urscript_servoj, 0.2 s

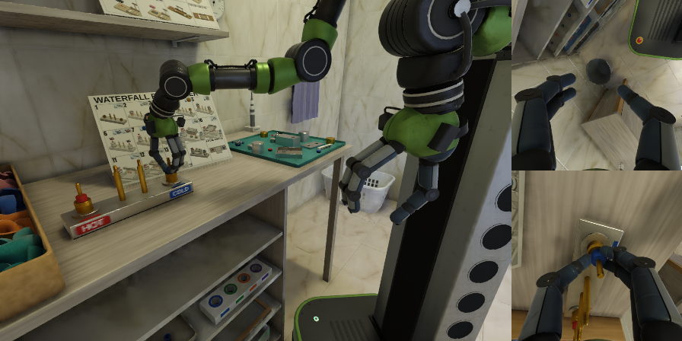R joints -13 17 74 -24 -62 -136, 610 -132 80, -4 5 -100, -91 42 6, 11, tips 0 -15 145, 12 13 146, -12 14 147. L joints 0 -44 136 0 -110 0, 209 220 133, 38 0 -93, -93 0 -38, 60, tips 0 39 145, 12 -38 146, -12 -38 146. Torso joints 767. Base. Camera 393 521 314, -4 -93 -36, -100 5 -2
servoj([-0.2247, 0.2946, 1.2851, -0.4103, -1.0740, -2.3728]) # right
rq_move(232) # right
set_thumb([0.000, -0.015, 0.145]) # right
set_index([0.012, 0.013, 0.146]) # right
set_middle([-0.012, 0.014, 0.147]) # right
servoj([0.0011, -0.7667, 2.3686, 0.0016, -1.9146, -0.0052]) # left
rq_move(134) # left
set_thumb([0.000, 0.039, 0.145]) # left
set_index([0.012, -0.038, 0.146]) # left
set_middle([-0.012, -0.038, 0.146]) # left
set_torso([0.767])
set_base([0.000, 0.000, 0.0000])

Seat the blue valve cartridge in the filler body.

servoj([-0.2230, 0.2911, 1.2855, -0.4095, -1.0639, -2.3688]) # right
rq_move(255) # right
set_thumb([0.000, -0.006, 0.142]) # right
set_index([0.012, 0.008, 0.145]) # right
set_middle([-0.012, 0.005, 0.143]) # right
servoj([-0.0006, -0.7659, 2.3687, 0.0012, -1.9156, -0.0036]) # left
rq_move(133) # left
set_index([0.012, -0.039, 0.147]) # left
set_middle([-0.012, -0.039, 0.147]) # left
set_base([0.000, 0.000, 0.0002])
